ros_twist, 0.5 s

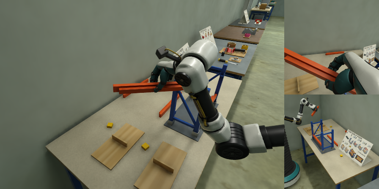R 538 -404 368, 37 -4 -93, 29 -94 16, 21, tips 15 29 124, 23 64 125, 6 65 125, -10 42 56, -22 42 51. Base. Camera 537 123 679, 8 -83 -56, -100 -10 0

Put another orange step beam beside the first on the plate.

twist: {linear: {x: -0.001, y: -0.001, z: 0.000}, angular: {x: 0.00, y: 0.00, z: 0.00}}
gripper: {position: 0.006}
thumb: {thumb_x: 0.000, thumb_y: 0.000, thumb_z: 0.000}
index: {index_x: 0.000, index_y: 0.000, index_z: 0.000}
middle: {middle_x: 0.000, middle_y: 0.000, middle_z: 0.000}
ring: {ring_x: 0.000, ring_y: 0.000, ring_z: 0.000}
little: {little_x: 0.000, little_y: 0.000, little_z: 0.000}
cmd_vel: {linear: {x: -0.103, y: -0.180}, angular: {z: -0.005}}
